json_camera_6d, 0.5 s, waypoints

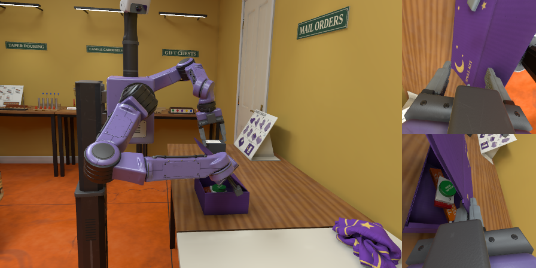R 97 143 1134, 21 22 95, 68 -73 1, 7. L 53 25 1228, 20 95 22, -97 23 -10, 70. Base. Camera 1306, 4 -98 -19
{"right": {"position": [0.097, 0.143, 1.134], "rotation": [-0.699, -0.649, 0.301, 0.684, -0.730, 0.015], "gripper": 0.007}, "left": {"position": [0.053, 0.025, 1.228], "rotation": [0.151, 0.195, -0.969, -0.968, 0.228, -0.105], "gripper": 0.070}, "base": [0.000, 0.000, 0.000]}

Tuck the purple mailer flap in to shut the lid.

{"right": {"position": [0.097, 0.143, 1.134], "rotation": [-0.699, -0.650, 0.298, 0.683, -0.730, 0.011], "gripper": 0.000}, "left": {"position": [0.028, 0.071, 1.233], "rotation": [0.151, 0.194, -0.969, -0.968, 0.229, -0.105], "gripper": 0.070}, "base": [0.000, 0.000, 0.000]}
